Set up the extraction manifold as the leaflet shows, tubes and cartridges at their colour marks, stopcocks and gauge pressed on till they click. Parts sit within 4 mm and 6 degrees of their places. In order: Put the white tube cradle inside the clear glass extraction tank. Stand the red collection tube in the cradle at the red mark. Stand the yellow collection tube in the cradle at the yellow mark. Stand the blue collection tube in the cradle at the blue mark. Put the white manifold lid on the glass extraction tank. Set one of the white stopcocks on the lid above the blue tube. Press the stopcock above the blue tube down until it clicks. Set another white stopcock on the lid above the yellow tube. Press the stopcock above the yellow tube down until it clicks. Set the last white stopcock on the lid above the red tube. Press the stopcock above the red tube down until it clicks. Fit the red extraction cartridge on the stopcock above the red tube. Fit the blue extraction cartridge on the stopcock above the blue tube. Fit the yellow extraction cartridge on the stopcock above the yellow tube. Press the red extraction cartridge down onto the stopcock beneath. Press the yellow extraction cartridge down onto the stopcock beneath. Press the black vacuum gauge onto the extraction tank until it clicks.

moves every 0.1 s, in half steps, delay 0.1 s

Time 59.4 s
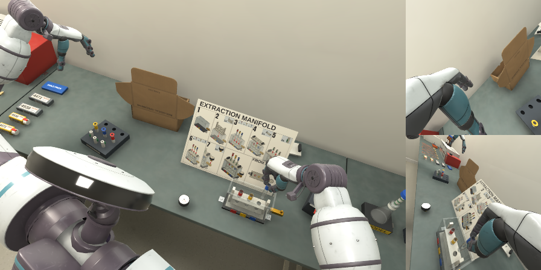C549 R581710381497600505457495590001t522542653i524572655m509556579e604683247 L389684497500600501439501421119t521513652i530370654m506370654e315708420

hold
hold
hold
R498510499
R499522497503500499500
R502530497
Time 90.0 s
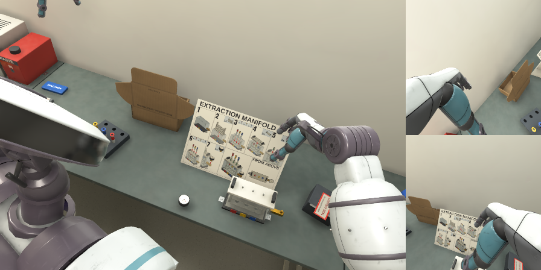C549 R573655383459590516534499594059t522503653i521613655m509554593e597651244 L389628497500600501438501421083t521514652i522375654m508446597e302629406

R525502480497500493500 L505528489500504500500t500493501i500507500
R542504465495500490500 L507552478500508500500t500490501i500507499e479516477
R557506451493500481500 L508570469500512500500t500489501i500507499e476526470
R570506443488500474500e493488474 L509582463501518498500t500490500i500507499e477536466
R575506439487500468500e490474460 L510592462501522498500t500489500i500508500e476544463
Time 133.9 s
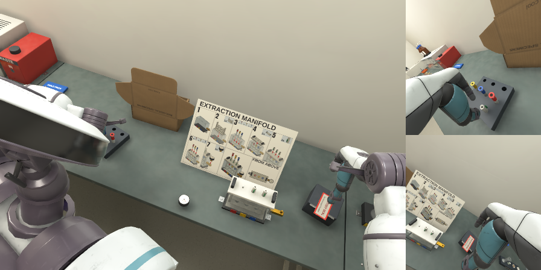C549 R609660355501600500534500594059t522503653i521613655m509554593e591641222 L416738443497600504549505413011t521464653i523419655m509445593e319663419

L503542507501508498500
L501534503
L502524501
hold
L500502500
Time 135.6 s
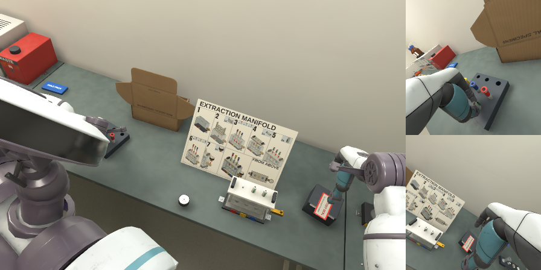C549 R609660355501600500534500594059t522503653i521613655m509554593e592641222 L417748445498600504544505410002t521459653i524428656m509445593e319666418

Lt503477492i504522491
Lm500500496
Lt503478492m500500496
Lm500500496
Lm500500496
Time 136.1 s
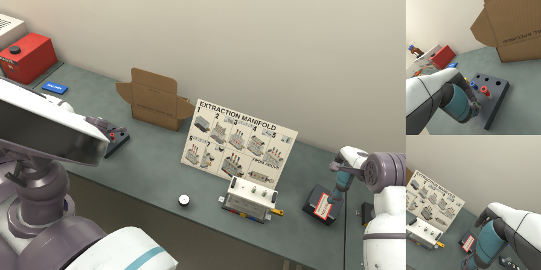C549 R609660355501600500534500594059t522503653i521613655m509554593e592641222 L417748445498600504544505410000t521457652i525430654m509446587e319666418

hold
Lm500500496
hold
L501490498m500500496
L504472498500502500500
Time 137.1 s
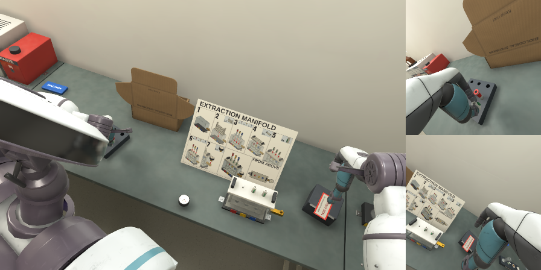C549 R609660355501600500534500594059t522503653i521613655m509554593e591641222 L430738439499600505530505405000t521456652i525430655m509444578e323670420

L584480466500538500500e547538516
L575484468500538500500e542532513
L573486468501536498500e538524515
L569488470498536499500t505478493e535520513
L568486472498538499500e533516512
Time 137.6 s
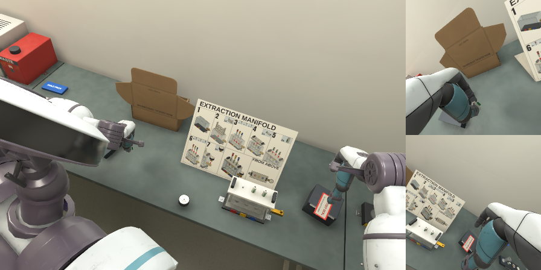C549 R609660355501600500534500594059t522503653i521613655m509554593e592641222 L451734430500600506495506400000t521456652i525430655m509444578e336681425

L565486473499538497500e530512512
L562488473499536497500e527510513
L560486477498536499500
L559488478498538499500
L560488477498538499500
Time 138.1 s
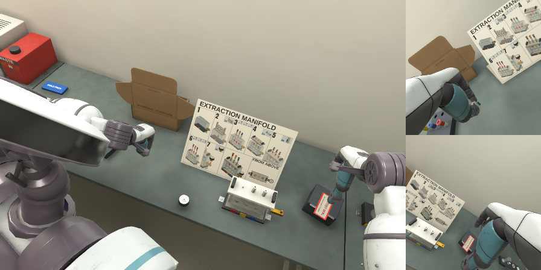C549 R609660355501600500534500594059t522503653i521613655m509554593e592641222 L469730424501600505461505408000t522457653i525430655m509444578e346685429

L557486477499536497500
L557486477499536497500
L556488479498536499500e528494516
L556488479498538499500e531492518
L556486479498538499500e531494515
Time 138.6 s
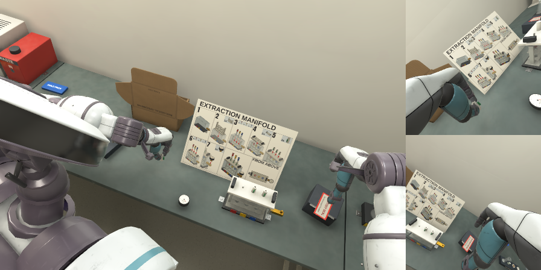C549 R609660355501600500534500594059t522503653i521613655m509554593e592641222 L485726418503600504432505427000t522457653i525430655m509444578e355686432

L556488479498536499500e534496514
L557484482499536497500
L556488479498536499500
L556486479498536499500
L556486479498538499500
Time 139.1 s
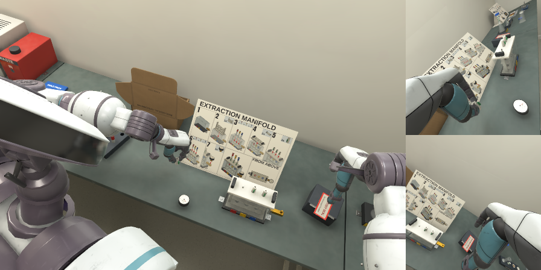C549 R609660355501600500534500594059t522503653i521613655m509554593e592641222 L501723412504600503411505455000t522457653i525430655m509444578e366685437

L556486479498538499500
L558486480498536499500
L561486480498536499500
L562486478498536499500e560486517
L563486476498536499500
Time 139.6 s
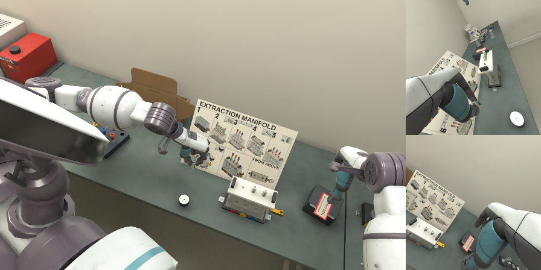C549 R609660355501600500534500594059t522503653i521613655m509554593e592641222 L517719406504600501401504488000t522457653i525430655m509444578e380683441

L563484476500536500500
L566484476500538500500
L569484473498538499500
L572486473498536499500
L576486470500536500500
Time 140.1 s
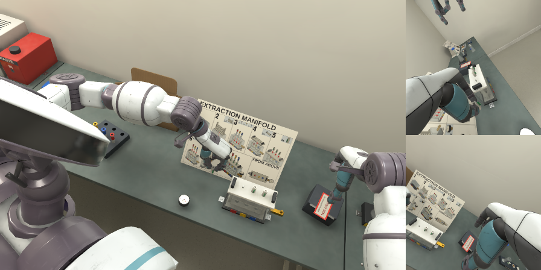C549 R609660355501600500534500594059t522503653i521613655m509554593e592641222 L535715399504600499403504523000t522457653i525430655m509444578e400680444

L583486467500536500500
L584486466500534500500e601486487
L584488466498530499500e599484483
L571496472498524499500
L549514479500516500500
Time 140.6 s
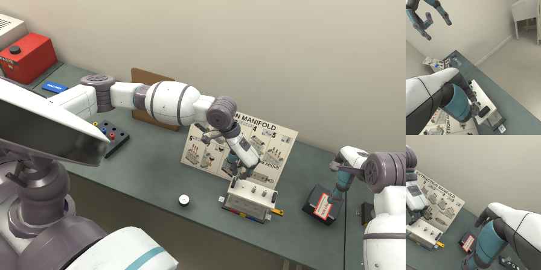C549 R609660355501600500534500594059t522503653i521613655m509554593e592641222 L558711391504600497415504552000t522457653i525430655m509444578e427676441

L528522490501508498500
L509526497
L500520500
L497510501500500500500
Lt505478492i503520492
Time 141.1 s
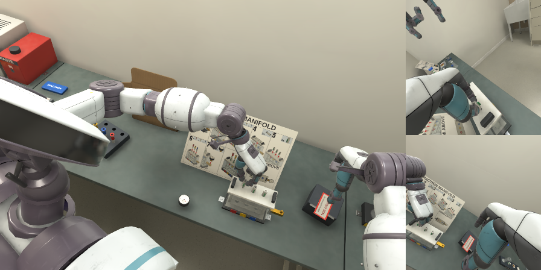C549 R609660356501600500534500594059t522503653i521613655m509554593e592641222 L563717388504600497418505557000t522457653i525430655m509444578e435679438

hold
hold
hold
hold
L503502499498500499500
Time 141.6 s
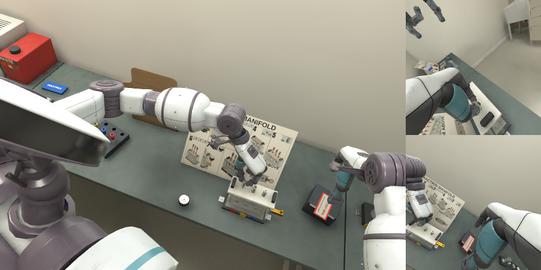C549 R609660355501600500534500594059t522503653i521613655m509554593e592641222 L563717388503600497418504557000t523457653i524430655m509444578e435679438

L507504497
L504508498498500499500
L501508498
L500508500
L500506500
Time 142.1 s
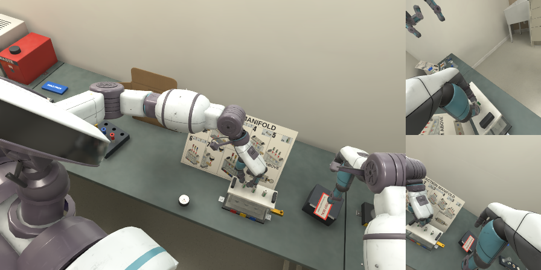C549 R609660355501600500534500594059t522503653i521613655m509554593e592641222 L563718388504600496418506557000t523457653i524430655m509444578e435680437

L500510500
L500510500
L500512500
L500514500
L500514500t502478492
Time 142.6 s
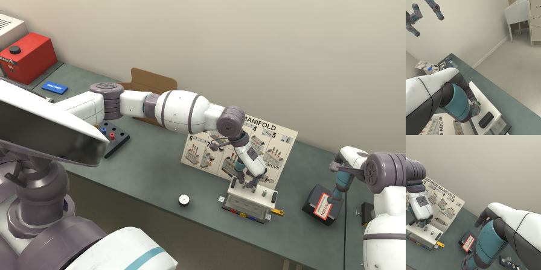C549 R609660355501600500534500594059t522503653i521613655m509554593e592641222 L563719388504600496418506557000t524457653i524430655m509444578e434681437

L500514500
L502514501
hold
hold
L500508500
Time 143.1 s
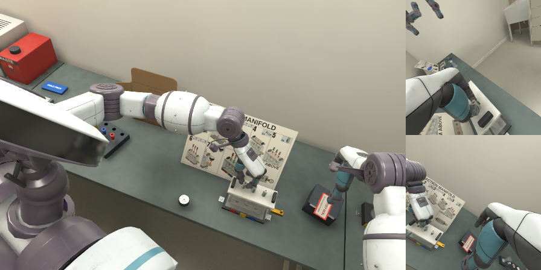C549 R609660355501600500534500594059t522503653i521613655m509554593e592641222 L563720388504600496418506557000t522456653i524430655m509444578e434681437

hold
hold
L500512500
L500516500
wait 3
L500510500t502489497i502511497
L500506500t500499500i500501500
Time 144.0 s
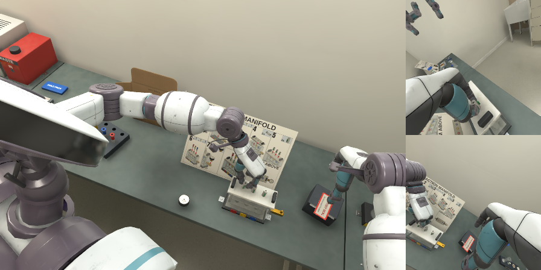C549 R609660355501600500534500594059t522503653i521613655m509554593e592641222 L563720388504600496418506557000t522456653i524430655m509444578e434681437

L500504500t500501500i500499500
L500504500
L500502500t500501499i500499499
Lt500501500
Lt500504500i499497500
Li499496500
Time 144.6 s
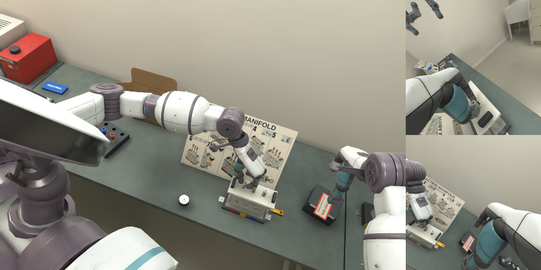C549 R609660355501600500534500594059t522503653i521613655m509554593e592641222 L563720388504600496418506557004t521459653i524427654m509444578e434681437

L500498500t501503500i500497500
L500494500t501500500i500498500m500501505
L500490500500494500500t500499500m500500506
L500488500500486500500i500499500m500501509
L500482500500478500500t499500500m500500504
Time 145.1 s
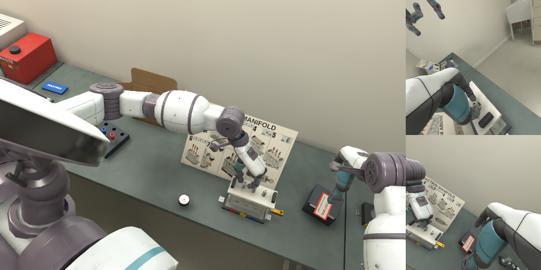C549 R609660355501600500534500594059t522503653i521613655m509554593e592641222 L563719388504600496416506554007t522462653i524423655m509444583e434681437

L500478500500472500500m500503506
L496482500501466498500m500502505e487492509
L489490498503464499500
L485496497502464501500
L484500499500464500500m499499502
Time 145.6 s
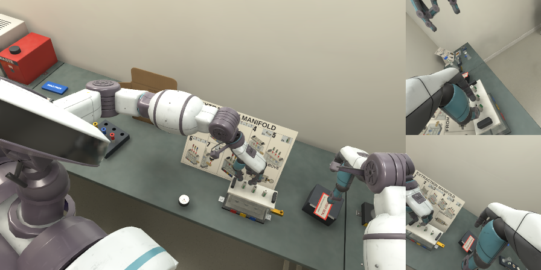C549 R609660355501600500534500594059t522503653i521613655m509554593e592641222 L562715388505600498404505528006t521462653i524423654m509447591e431680439

L486500500501466498500
L486500500501468498500
L488500500500472500500m500499501
L491502499502478501500
L494500498502484501500
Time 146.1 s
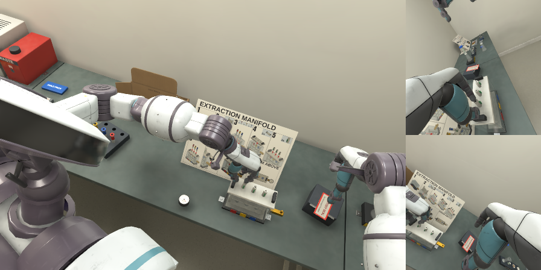C549 R609660355501600500534500594059t522503653i521613655m509554593e592641222 L558714388506600500400506498007t521462653i524423654m508446593e428684438

L496500500500488500500
L497500501500494500500
hold
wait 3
L501502498
L503504499
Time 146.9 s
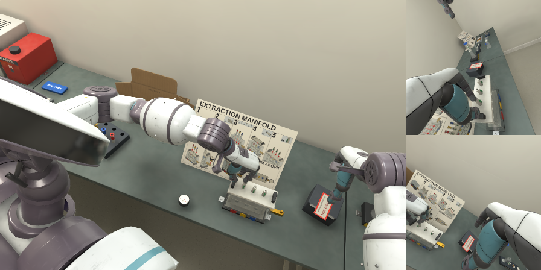C549 R609660355501600500534500594059t522503653i521613655m509554593e592641222 L557715388505600500401505491007t521462653i524423654m508446593e428685437

L503508499
L500508500e500496500
Li499499501
L499508502
hold
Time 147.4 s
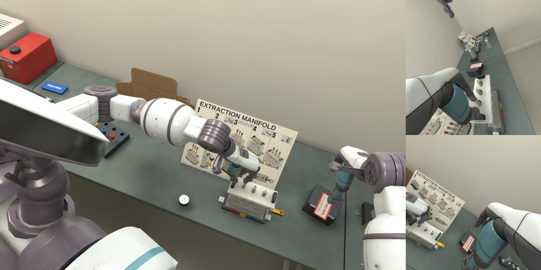C549 R609660355501600500534500594059t522503653i521613655m509554593e592641222 L558715388506600501401506491007t521462653i524423654m508446593e428685437

L499510502
L500514500
L500518500i499498500
L498522499
L497526501
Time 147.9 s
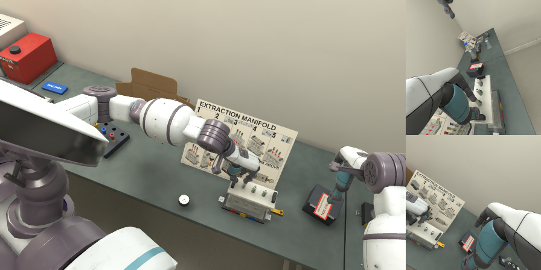C549 R609660355501600500534500594059t522503653i521613655m509554593e592641222 L558715388507600501401507491007t521462653i523423655m508446593e428685437

L497530501
L497532501
L500528500i500501500
hold
hold
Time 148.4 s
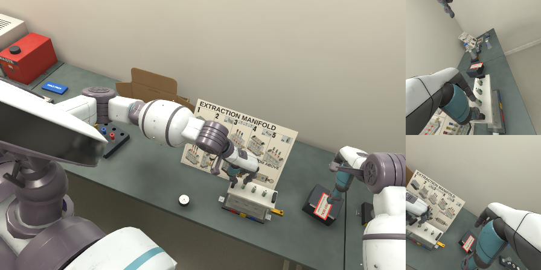C549 R608660355501600500534500594059t522503653i521613655m509554593e591641222 L558717388508600501401508491007t521462653i524423654m508445593e427686437

hold
Li499497502
L498522499
L498516499i499496502
L500512500
L500506500i499496501
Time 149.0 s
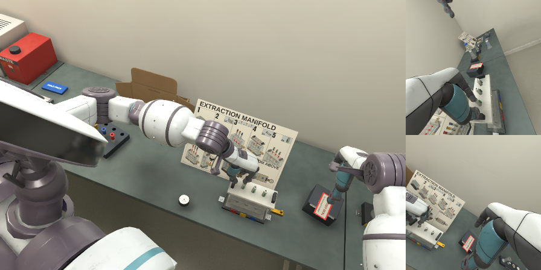C549 R608660355501600500534500594059t522503653i521613655m509554593e592641222 L558716388507600501401507491007t521462653i523423655m508445593e427686437

L500500500
L500494500i499496500
L502490501
Li500499499
Li500502499
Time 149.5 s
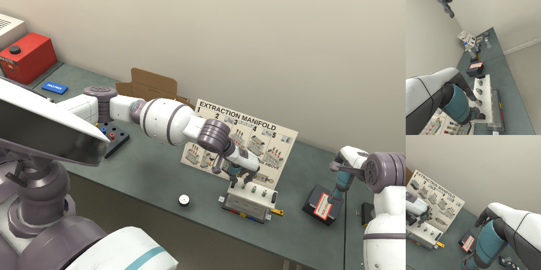C549 R609660355501600500534500594059t522503653i521613655m509554593e592641222 L558715388506600501401506491009t521462653i523420656m508445593e428685437

hold
hold
Li500501500
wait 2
L490492505t500505500i499496500
L474484512
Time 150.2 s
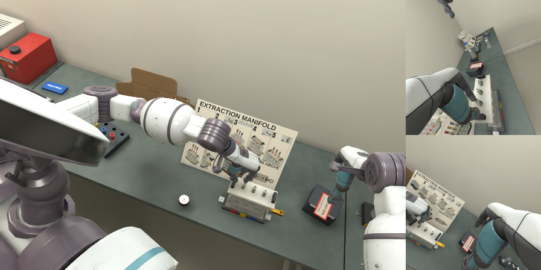C549 R609660355501600500534500594059t522503653i521613655m509554593e592641222 L557715388505600500401505491008t521462653i523422655m508445593e428685437

L451488525500498500500
L426502538i500498500e421490523
L411508545
L405510548499498502500
L404514550
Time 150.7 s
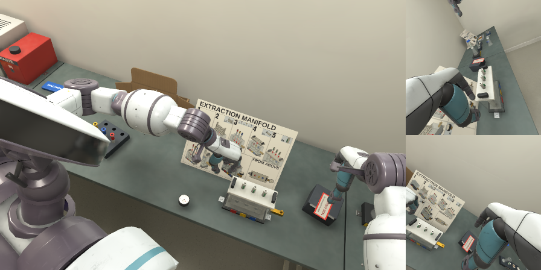C549 R609660355501600500534500594059t522503653i521613655m509554593e591641222 L540713397506600501401506490014t521466653i523418655m508445593e411683442

L404516550499498502500e383484508
L405516548499496502500e381478504
L405516548e382476498
L404518550500498500500e381474493
L404518550499496502500e383468487
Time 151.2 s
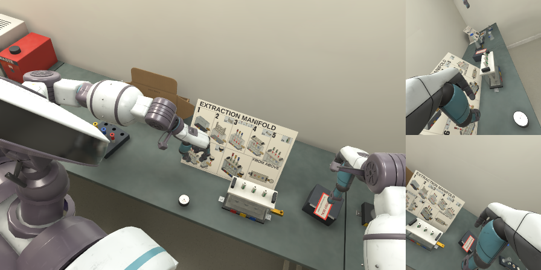C549 R609660355500600500534500594059t522503653i521613655m509554593e591641222 L513717410506600501401506488014t521466653i523418655m508445593e379678443

L404518550499496502500e386464482
L405516548499496502500e387458475
L403522547499496502500e390454472
L407514549
L405518548499496502500
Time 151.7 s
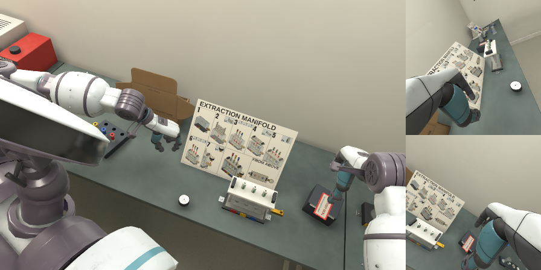C549 R609660355501600500534500594059t522503653i521613655m509554593e591641222 L487722423505600501401505484014t521466653i523418655m508445593e348668437

L404516550
L404516550500496500500
L404514550
L404514550500498500500
L404516550497496501500
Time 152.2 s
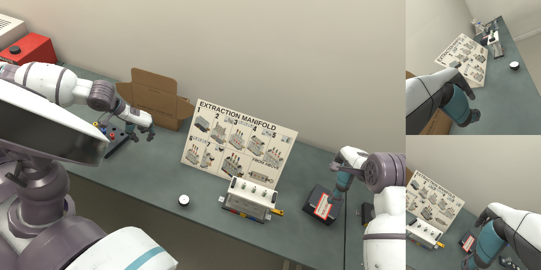C549 R609660355501600500534500594059t522503653i521613655m509554593e591641222 L457726438505600502402505481015t521466653i523418655m508445593e319648422

L405514548
L405514548499498502500
L411514545
L418514543500498500500
L432514535
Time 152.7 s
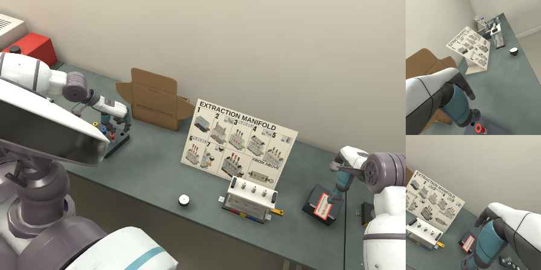C549 R609660355501600500534500594059t522503653i521613655m509554593e592641222 L435730449505600501402505479015t521466653i523418655m508445593e308636413

L448518526
L471524515
L492524505
L500516500
hold
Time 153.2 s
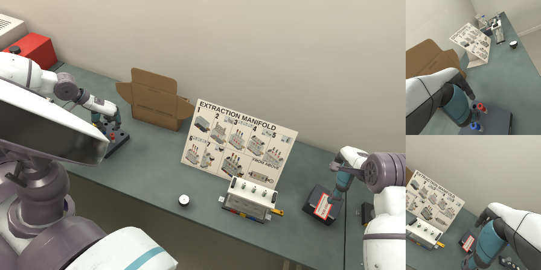C549 R609660355501600500534500594059t522503653i521613655m509554593e592641222 L425735454505600501402505479015t521466653i523418655m508445593e305631409

hold
hold
hold
hold
L508516498
L512530496
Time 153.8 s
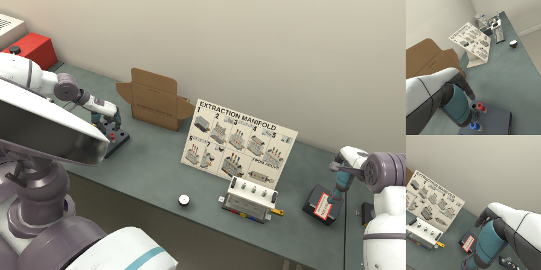C549 R609660355501600500534500594059t522503653i521613655m509554593e592641222 L425735454505600501402505479015t521466653i523418655m508445593e305631409

L509538497
L503538499
L501532498
L498522499
L500512500
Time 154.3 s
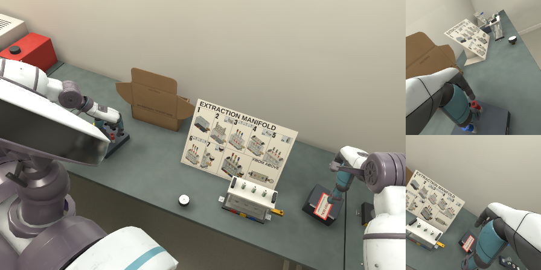C549 R609660356501600500534500594059t522503653i521613655m509554593e592641222 L427744453505600501402505479015t521466653i523418655m508445593e307636412

L500504500
hold
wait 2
Lt500497500i500503500
Lt500496500i500505500
hold
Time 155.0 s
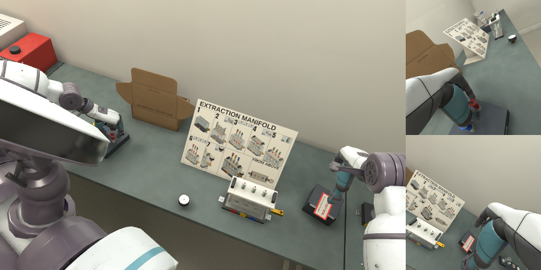C549 R609660355501600500534500594059t522503653i521613655m509554593e592641222 L427746453505600501402505479013t521465653i523419655m508445593e307637413

Lt500497500i500505500
Lt500497500i500505500
Li501505500
Lt500497500i501505500
Lt500497500i501505500
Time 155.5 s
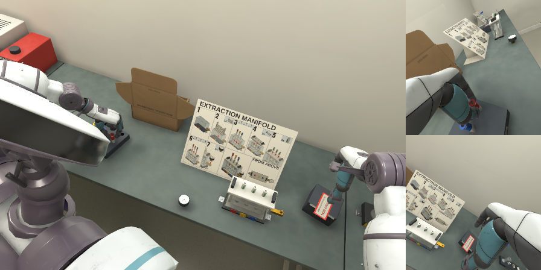C549 R609660355501600500534500594059t522503653i521613655m509554593e592641222 L427746453505600501402505479004t521461653i524427655m508445593e307637413

Lt500497500i500505500
Lt500498500i500503499m500500499
Lt501493498i501507497m500500496
Lt501487496i502512495
Lt501486496m500500496
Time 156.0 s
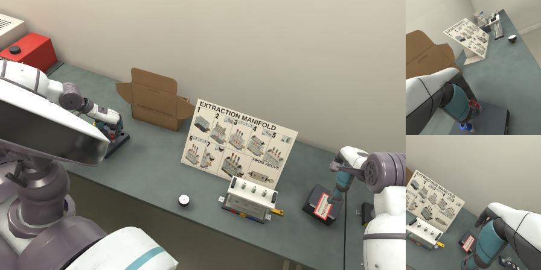C549 R609660355501600500534500594059t522503653i521613655m509554593e592641222 L427746453505600501402505479002t521459653i524430655m508445591e307637413

Li502513496m500500496
Lm500500496
Lm500500496
Lm500500496
hold
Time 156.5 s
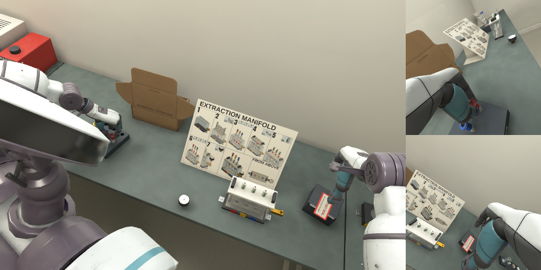C549 R609660355501600500534500594059t522503653i521613655m509554593e592641222 L427746453505600501402505479000t521458653i524430655m508445585e307637413

Lm500500496
L500490500
L500472500m500500496
L509454497
L525444487
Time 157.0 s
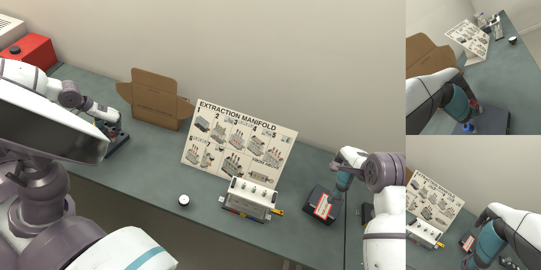C549 R609660356501600500534500594059t522503653i521613655m509554593e592641222 L427742453505600501402505479000t521458653i524430655m508445580e307636412

L548446476500504500500
L572458465500506500500
L588468459500508500500
L594474458499508502500e547552542
L594474458500510500500e550548544
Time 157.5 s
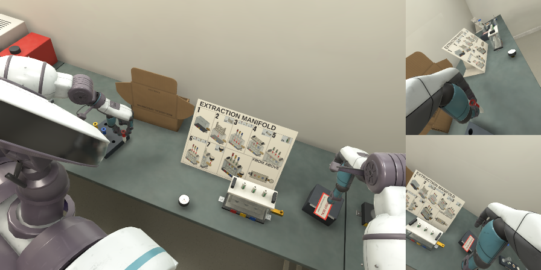C549 R609660355501600500534500594059t522503653i521613655m509554593e592641222 L445730445505600501401505484000t521458653i524430655m508445579e310640416

L593472455501510498500
L591476454498510499500
L592474457498512499500
L590476456500514500500
L592474457500514500500
